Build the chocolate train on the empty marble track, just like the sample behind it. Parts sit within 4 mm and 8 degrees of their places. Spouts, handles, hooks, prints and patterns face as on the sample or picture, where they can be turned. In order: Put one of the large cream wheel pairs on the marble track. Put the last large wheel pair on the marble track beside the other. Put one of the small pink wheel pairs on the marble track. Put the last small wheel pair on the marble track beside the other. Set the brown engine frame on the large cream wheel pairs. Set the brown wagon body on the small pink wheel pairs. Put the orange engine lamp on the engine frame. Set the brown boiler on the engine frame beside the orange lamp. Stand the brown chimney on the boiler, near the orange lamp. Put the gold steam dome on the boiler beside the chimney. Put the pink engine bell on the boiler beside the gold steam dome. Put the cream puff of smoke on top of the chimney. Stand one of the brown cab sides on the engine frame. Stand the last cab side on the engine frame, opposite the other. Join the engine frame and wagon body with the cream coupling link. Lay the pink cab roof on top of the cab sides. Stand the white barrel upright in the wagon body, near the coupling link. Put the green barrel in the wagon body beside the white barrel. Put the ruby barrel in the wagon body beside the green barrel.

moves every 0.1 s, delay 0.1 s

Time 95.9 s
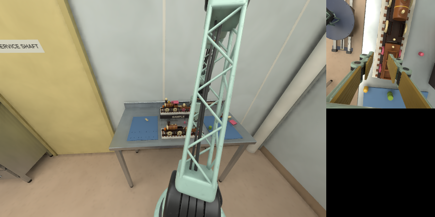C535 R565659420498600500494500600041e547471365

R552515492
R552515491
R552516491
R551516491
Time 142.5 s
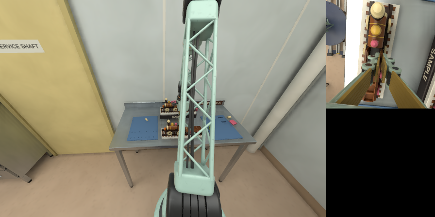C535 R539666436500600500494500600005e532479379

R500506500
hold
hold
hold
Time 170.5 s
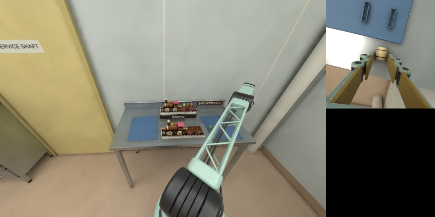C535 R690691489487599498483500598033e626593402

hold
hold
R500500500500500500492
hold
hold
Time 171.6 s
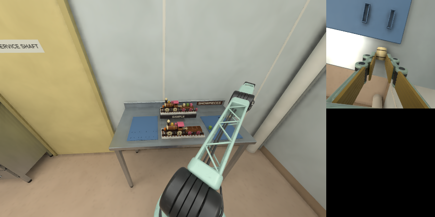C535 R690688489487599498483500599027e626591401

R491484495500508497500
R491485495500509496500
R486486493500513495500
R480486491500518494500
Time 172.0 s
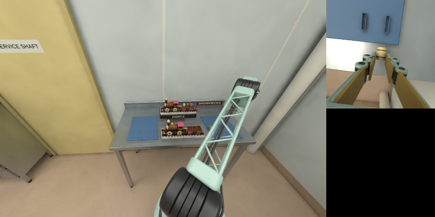C535 R687682488491600500496500600027e621567400

R477487490499521493500
R476488488497524492500
R473490486495526492500
R471491486494527492500
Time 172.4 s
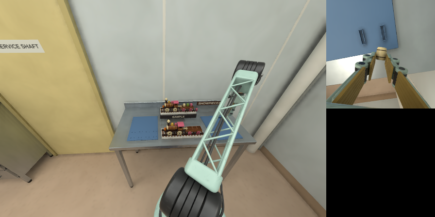C535 R678677483502600501528498596027e611542397

R472492486493528492500
R471495485492528493500
R471495485491529494500
R470495485490530494500
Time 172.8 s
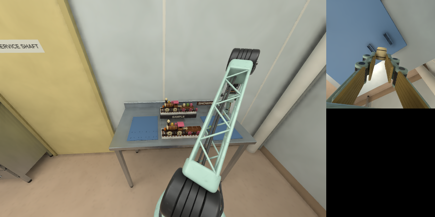C535 R665673477513599491565498576027e599530398

R470495485489530495500
R470495485489529496500
R470495485489529498500
R470496485488530499500
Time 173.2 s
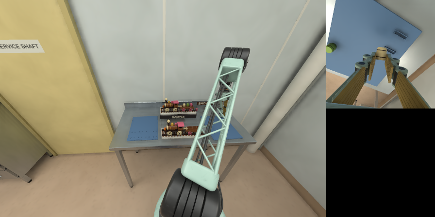C535 R652670470514595473592498539027e591530404

R470497484488530500500
R470496485488530502500
R470494485488530503500
R470495485488530505500
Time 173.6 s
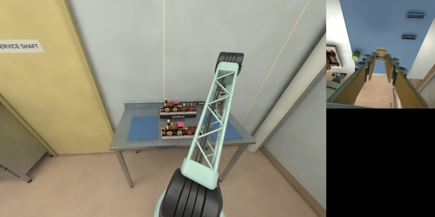C535 R639668463500590456600498496027e590537408

R469495484489530506500
R469496485490531507500
R469495485490531508500
R470494485491531509500
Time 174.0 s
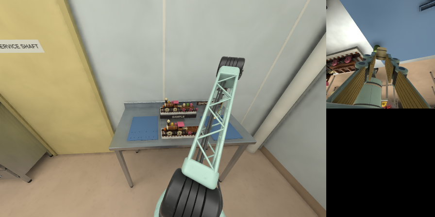C535 R625666457474583450588498452027e595542408

R470494486492531510500
R470494486494531511500
R470494486495530512500
R471493486496530512500
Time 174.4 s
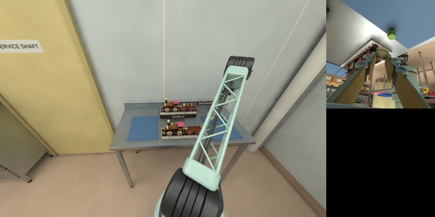C535 R611664450445573459558498419027e603539401

R471493487497531511500
R471493487499531511500
R472493487500530511500
R472493487501530511500
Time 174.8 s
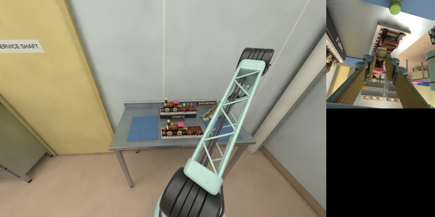C535 R597661444422561487516500401027e611527389

R472494487501530511500
R472494487503529511500
R472495488504529511500
R473498487504528510500
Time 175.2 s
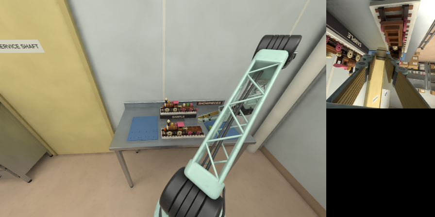C535 R584659438416547526470501405027e615515375

R474500487505527509500
R475504489506526508500
R476507490506524507500
R482513492505519505500
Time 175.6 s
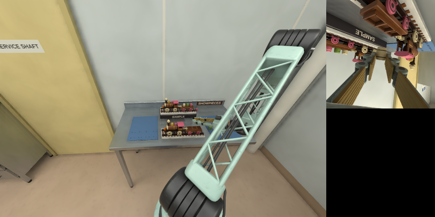C535 R572659432431534564432501426027e620513368

R487517494504514504500
R493516497503507503500
R497512499
R500506499500500500500
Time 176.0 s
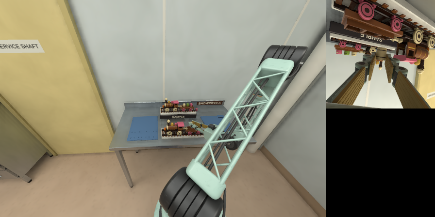C535 R565665429447526581417500445027e625527374

hold
hold
hold
R500507501
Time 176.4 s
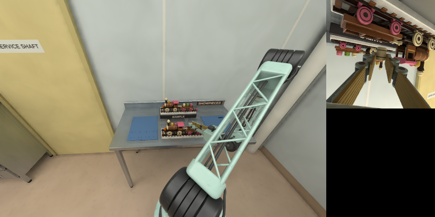C535 R565667429447526581417500445027e626529375

R500513500
R500515500
R500513500
R500510500500500500500
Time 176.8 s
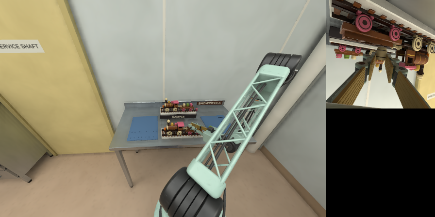C535 R565671429447526581417500445027e628534377

R500508500
hold
hold
hold
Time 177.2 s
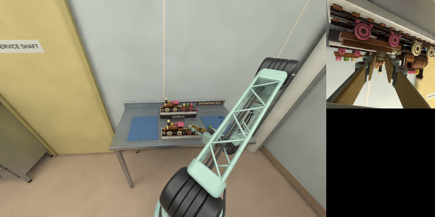C535 R565674429447525581417500445027e630538378

R500501500500500500512
hold
hold
hold
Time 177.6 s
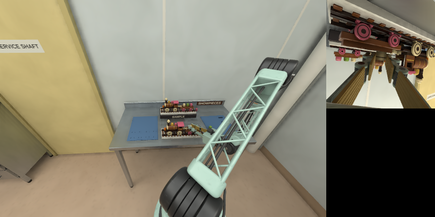C535 R565675429447525581417500445034e630538378

hold
hold
R500493500
R501486500499499499500
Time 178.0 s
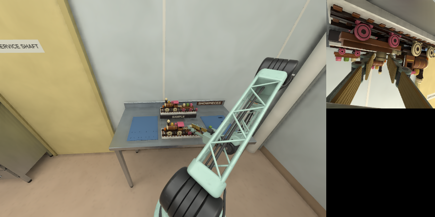C535 R565674429447525581417500445039e630538378

R505479501496497497500
R510476503493496496500
R515479505490493493500
R520486506488490490500
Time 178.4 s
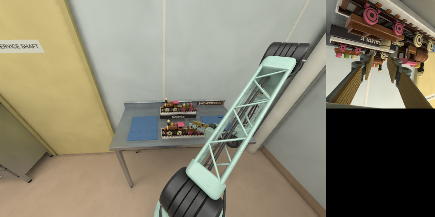C535 R568665430444533576419500441039e624523373

R524491508486489488500
R528496509484488485500
R531501510483487482500
R533505510483487480500
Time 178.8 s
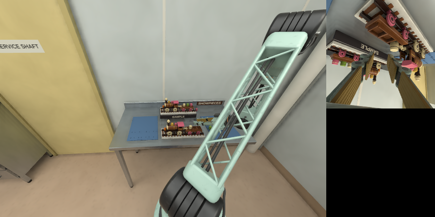C535 R580662433440558556432500427039e610501365

R532507510484487480500
R530509510486487480500
R529510510488488479500
R528510509489488478500
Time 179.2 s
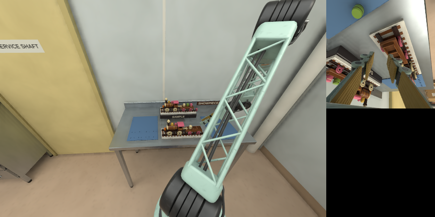C535 R594665437451582529449499414039e598494367

R528510509490488478500
R529512510491488478500
R528513509491488478500
R526514508492488478500
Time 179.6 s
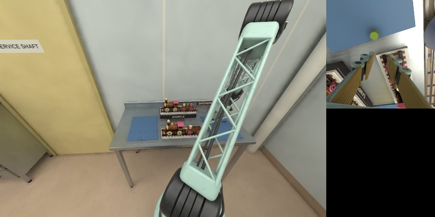C535 R607669441474596509465500406039e589493374

R522514507495490481500
R516513505497492485500
R509511502498495490500
R503509500499498494500
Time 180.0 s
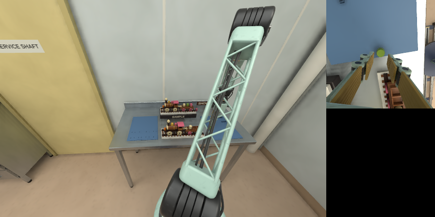C535 R616675444496600501479500402039e583496381

R500506499
hold
hold
hold
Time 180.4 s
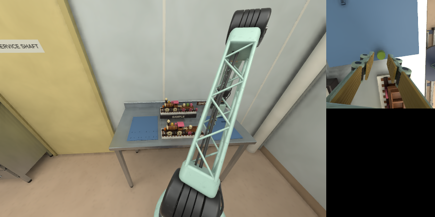C535 R617676444500600500479500402039e582497383

hold
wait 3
R499507499499500500506
R499515499
R500521501
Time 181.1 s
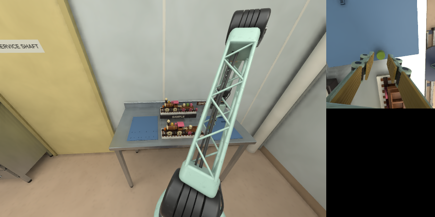C535 R617677444500600500479500402039e582498384

R500522500
R500517500
R500510500
R500503499
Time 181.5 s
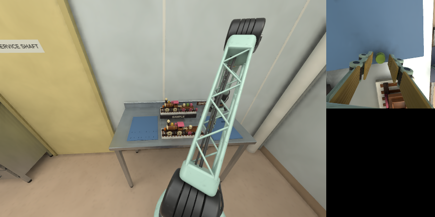C535 R616687444500600499479499402045e584504387

hold
hold
hold
hold
R500500500500499500479
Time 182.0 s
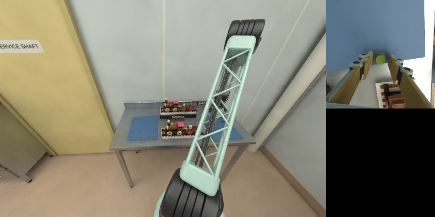C535 R616687444500600499479499402045e584504388

hold
hold
hold
hold
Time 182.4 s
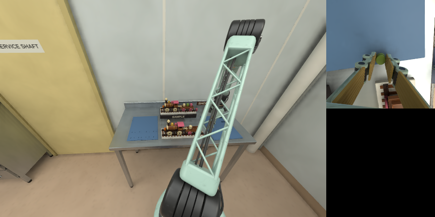C535 R616687444500600499480500402028e584504388

hold
R500500500500500500495
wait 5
R499493500
R498484500
R492472498500499500500
R483465495500497500500
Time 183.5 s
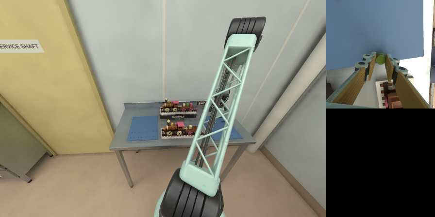C535 R616684444500600500480500402027e583502386

R469465492500495500500
R458471489499493501500
R451480488498491501500
R448486486498491501500
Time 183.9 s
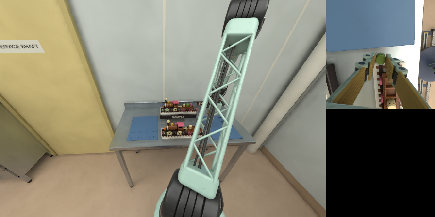C535 R604670441501600501487501401027e572489379

R449492486499491501500
R452496487499491502500
R460503489499493503500
R471508493499495502500
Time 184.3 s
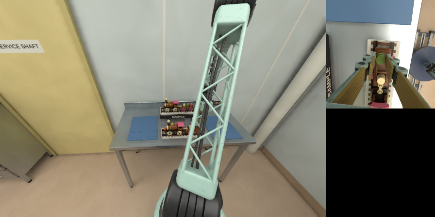C535 R582665435502600501501501400027e558481375

R485510496
R494509499499499502500
R499505500
hold
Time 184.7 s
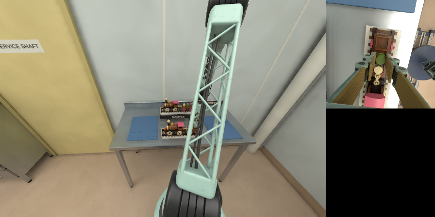C535 R573669432501600500506500400027e554481377

hold
R500504500
R500508500
R500510500
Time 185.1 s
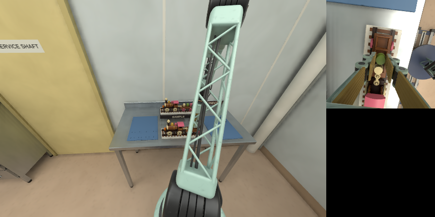C535 R573670432500600500506500400027e555482378

R500509500
R500507500
R500504500
R500502500
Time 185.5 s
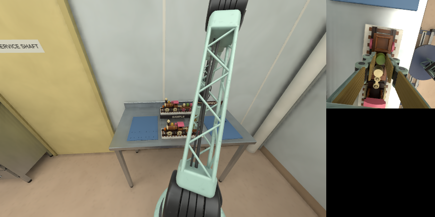C535 R573674432500600500506500400027e556485381

hold
hold
R500501500500500500518
hold
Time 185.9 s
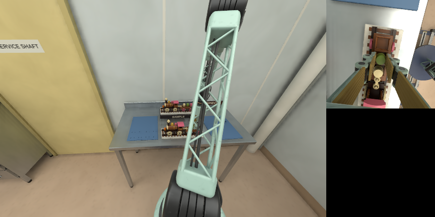C535 R573674432500600500506500400027e556485381

hold
hold
hold
hold
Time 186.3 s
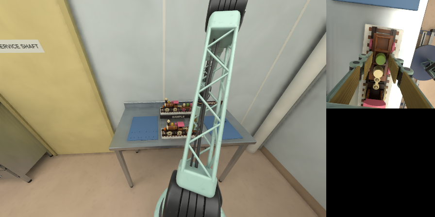C535 R573674432500600500506500400046e556485381

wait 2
R501493501
R502486504
R504479514
R508476525
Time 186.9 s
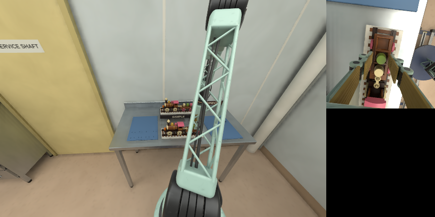C535 R574671433500600500506500400046e555483379

R512480537
R515485545
R516492550
R516495550
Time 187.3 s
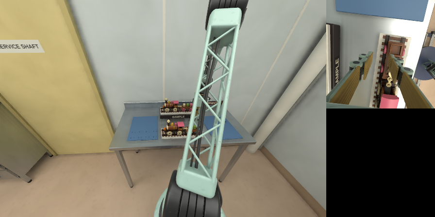C535 R578662448500600499506499400046e556484380

R516497551
R517498552
R517499551
R517499550
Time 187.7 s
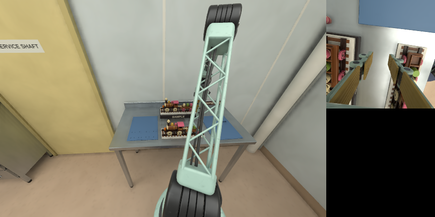C535 R585660470499600498506498400046e559494390

R516499551
R516499551
R517501551
R517503551
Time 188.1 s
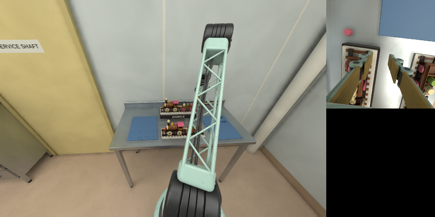C535 R593659492499600498506498400046e562508401

R516508551503501499500
R515516548
R514525541
R511532534
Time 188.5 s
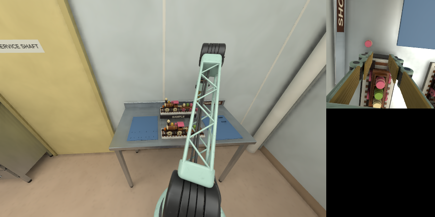C535 R599661514499600498505498400046e566529414

R507533522
R504529511
R502519504
R500511501
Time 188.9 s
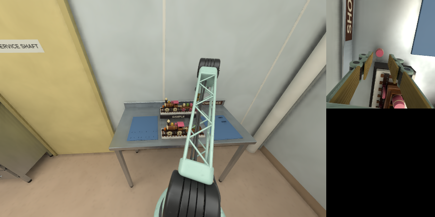C535 R603674524499600498505498400046e569546421

R500505500
R500501500
hold
hold
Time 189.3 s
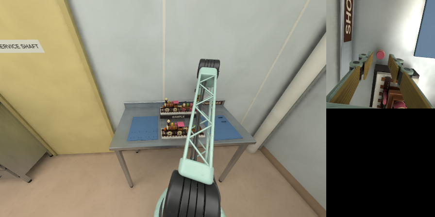C535 R603677524500600500506500400046e569546421

R500508500
R500516500
R500524500500499500500
R500525500
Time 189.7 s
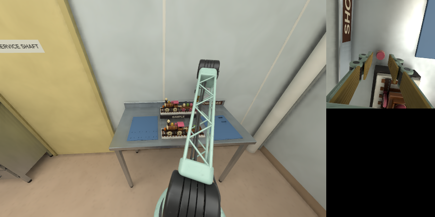C535 R603681524500600500506500400046e569548422

R500520501
R500512500
hold
R500501500
